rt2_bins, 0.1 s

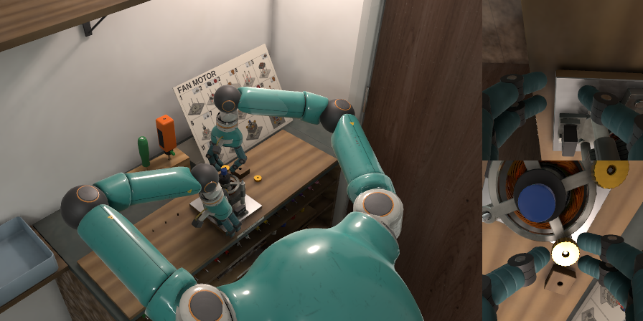R 548 -115 132, 4 3 -100, 78 62 4, 23, tips 0 -20 144, 12 20 146, -12 21 147. L 424 -30 43, 8 -28 -96, 98 19 3, 27, tips 0 22 146, 12 -21 146, -12 -22 146. Base. Camera -371 440 1046, 64 -42 -64, -56 -83 -1

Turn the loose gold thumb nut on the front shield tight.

0 127 129 128 128 128 159 205 128 126 129 128 129 129 128 128 128 128 128 128 128 128 128 196 128 128 128 128 128 128 128 128 128 128 128 128
